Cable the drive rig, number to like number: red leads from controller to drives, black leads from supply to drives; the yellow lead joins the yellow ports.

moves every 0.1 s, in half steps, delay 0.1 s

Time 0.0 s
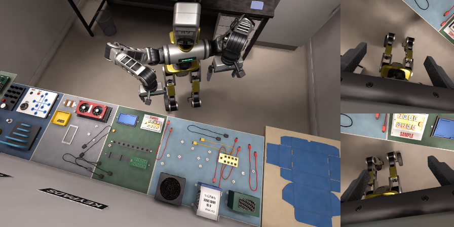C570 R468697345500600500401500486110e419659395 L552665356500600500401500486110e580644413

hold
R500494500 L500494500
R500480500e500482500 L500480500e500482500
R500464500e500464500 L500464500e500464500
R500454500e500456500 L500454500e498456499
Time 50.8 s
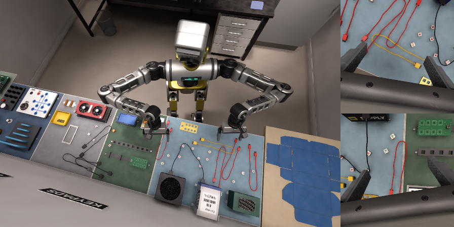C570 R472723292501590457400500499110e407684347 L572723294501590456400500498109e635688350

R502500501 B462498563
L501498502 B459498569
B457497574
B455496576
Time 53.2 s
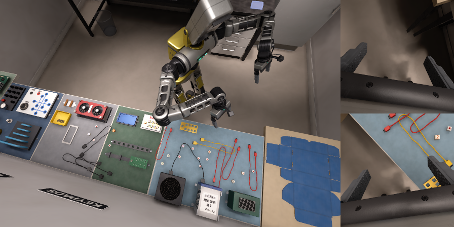C570 R569722319531590469430500429110e485684313 L639722391532590470431500428109e644688475

B567502539
R502500501 B569503539
B570503539
B569503540
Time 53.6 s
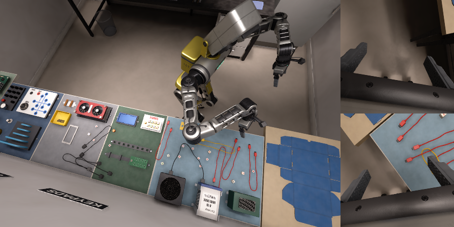C570 R605723306534590473439500421110e522684290 L666723386535590474440500420109e661688469

B567502539
B565502537
B561502535
B557502533
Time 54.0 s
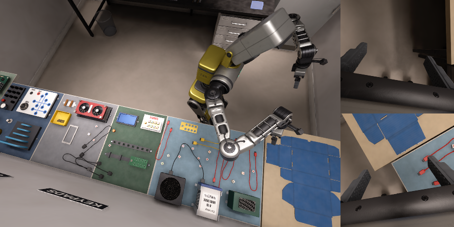C570 R643723297537590478449500414110e562684271 L693723384538590478450500414109e679688466

B552502530
B546501526
B539501522
B531500518
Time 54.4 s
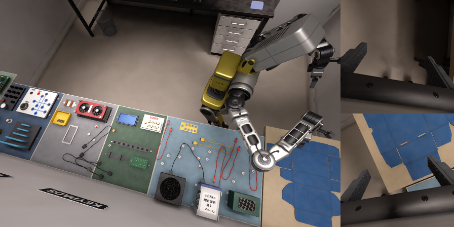C570 R673723293539590481457500410110e595684260 L715723384539590482458500409109e692688465

R496500499 B523500514
R496500499 L498498499 B516500509
B508500504
B501500499
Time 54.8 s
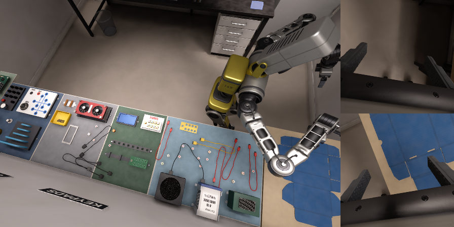C570 R686723292540590483461500408110e610684255 L725723385540590483462500408109e699688465

B499500492
B500500484
B500500476
L501502498 B500500469
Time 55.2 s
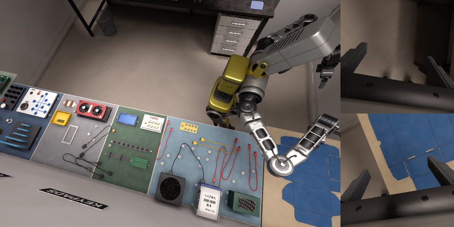C570 R684723291540590482459500409110e607684255 L725722382540590482460500408109e701688462

B501500463
R498500499 B501500456
L501500498 B500500450
B500500444
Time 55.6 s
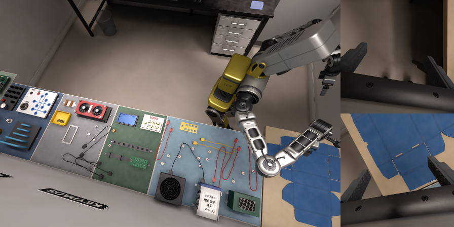C570 R674723282537590478449500414110e593684255 L725723368538590478450500413109e710688451

R498498499 B500500438
L501500498 B500500433
B500500430
B500500426
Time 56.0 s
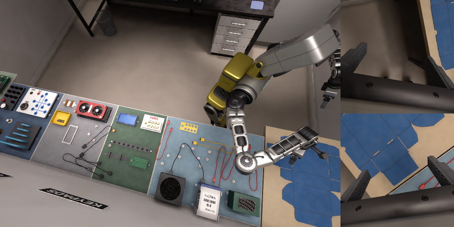C570 R654723270533590471434500425110e569684259 L720723345533590472435500424109e721688429

B500500423
L500500500500502500500 B500500420
B500500419
R498500499 B500500418
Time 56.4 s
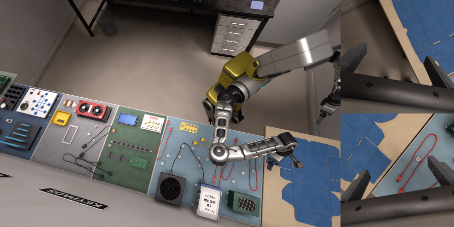C570 R626723261525590464418500442110e541684270 L708723319525590465418500442109e728688400

B500500418
B500500418
B500500419
B500500421
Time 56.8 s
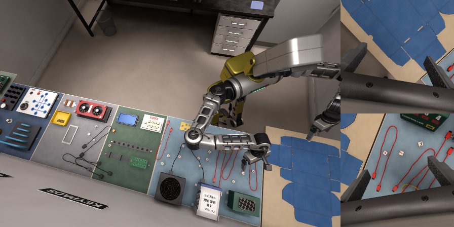C570 R594723259515590459406500465110e515684289 L688723294515590459406500465109e729688368

B500500424
B500500427
B500500430
R502500501 B500500435
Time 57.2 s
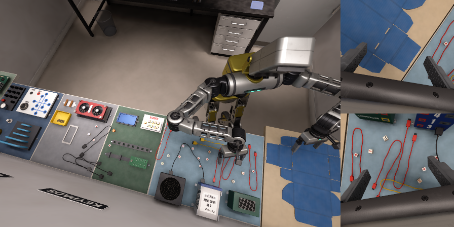C570 R566723264505590457401500488110e495684312 L665723276505590457401500488109e722688338

B500500440
B500500445
B500500451
B500500457
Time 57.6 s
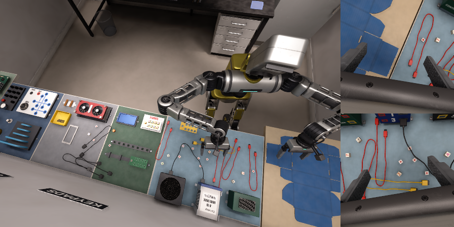C570 R544723273497590457400500507110e484684333 L644723266497590457400500506109e711688316

R501500498 L502500501 B500500464
B500500471
B500500479
R502500501 B500500486
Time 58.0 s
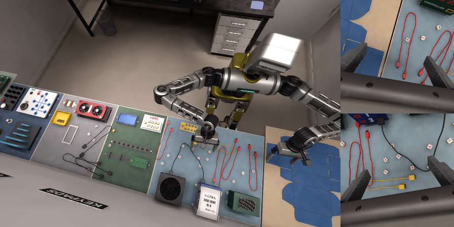C570 R532723280492590457402500518110e479684347 L631723262492590457402500518109e703688305

R502500499 L502500501500498500500 B500500493
hold
hold
hold
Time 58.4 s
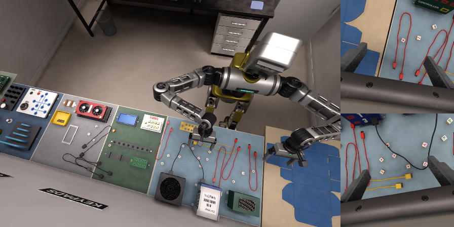C570 R530723282491590457402500521110e479684350 L628723261492590457402500520109e701688302

L500500500
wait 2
R504502501501496502500 L502500501501504498500
R508504500503488503497 L504500499501510496500
R516508503507480506500 L507500498500518492500
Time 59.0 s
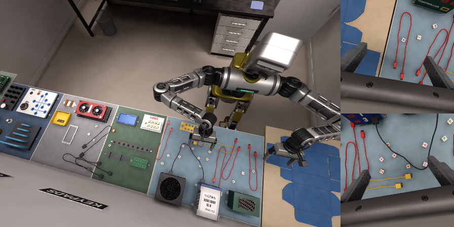C570 R530723282491590458402499518110e479684349 L628723262491590458402501522109e701688302

R522510504508474509496 L507500498501526488495
R526514505510470509500 L509500498502530486500
R526514503510468509497 L511500497500530485497
R526512503510466509500 L511500497500530485500
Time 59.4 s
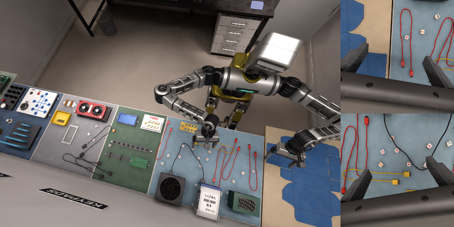C570 R535725283494592462400492498101e480684346 L630723261491591460409509541101e702688303

R526512503508466509497 L509502498502530486497
R524512503508468509500 L509500498502532486500
R524514505508468509500 L511500499502532486500
R526514505508466509500 L511500497502530486500
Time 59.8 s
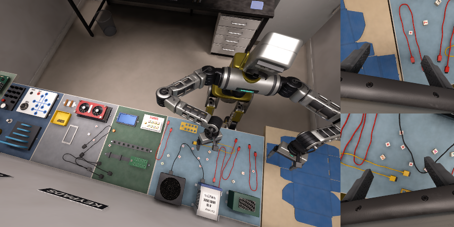C570 R540728283496594467405486472098e483684342 L632723261492593463423518561098e703688303

R527512506508466507495e513494483 L509500496501530488495
R526512503508466507500 L509502496501532488500
R526512503508466507497 L511502499501532488497
R526514505509466505500 L511500499501532488500
